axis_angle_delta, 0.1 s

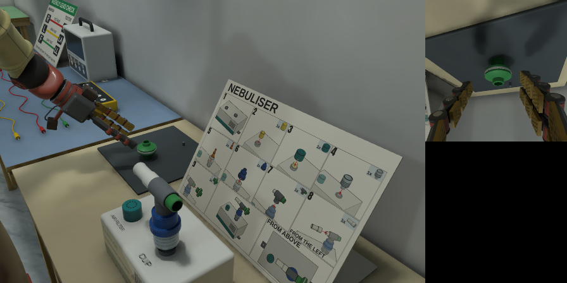R 517 287 91, 68 -19 -71, 26 97 -1, 72. Camera 198 -529 550, 52 70 -49, 81 -59 1

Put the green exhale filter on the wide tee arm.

position: 0.4 0.1 -0.5; rotation: 0.45 -0.10 0.89 0.1
